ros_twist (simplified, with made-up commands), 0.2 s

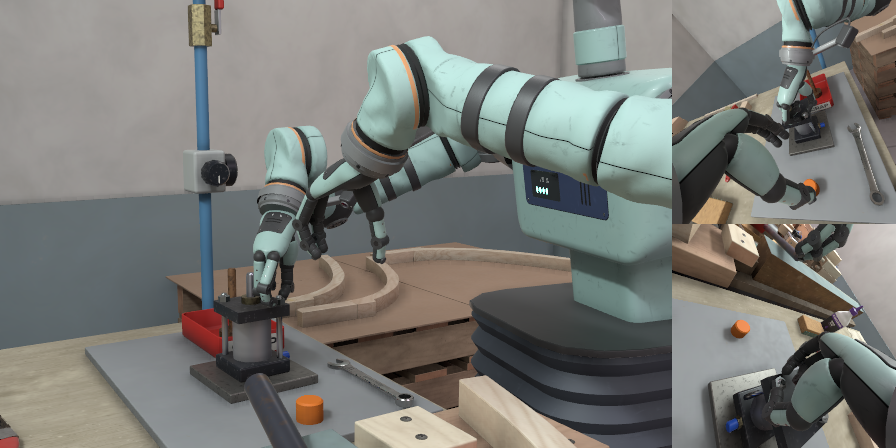R 502 -4 110, -1 0 -100, 61 79 0, 10, tips 14 23 90, 15 55 92, 5 36 62. L 456 131 200, -19 -17 -97, -66 75 0, 60, tips 12 -3 104, 20 -76 105, 5 -75 105. Base. Camera 705 865 346, -30 -94 -15, -95 31 0

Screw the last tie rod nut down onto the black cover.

right_twist: {linear: {x: 0.001, y: 0.005, z: 0.006}, angular: {x: -0.01, y: -0.04, z: 1.11}}
right_gripper: {position: 0.010}
right_thumb: {thumb_x: 0.000, thumb_y: 0.000, thumb_z: 0.000}
right_index: {index_x: 0.000, index_y: 0.000, index_z: 0.000}
right_middle: {middle_x: 0.000, middle_y: 0.000, middle_z: 0.000}
left_twist: {linear: {x: 0.000, y: 0.000, z: 0.000}, angular: {x: 0.00, y: 0.00, z: 0.00}}
left_gripper: {position: 0.060}
left_thumb: {thumb_x: 0.000, thumb_y: 0.000, thumb_z: 0.000}
left_index: {index_x: 0.000, index_y: 0.000, index_z: 0.000}
left_middle: {middle_x: 0.000, middle_y: 0.000, middle_z: 0.000}
cmd_vel: {linear: {x: 0.000, y: 0.000}, angular: {z: 0.00}}
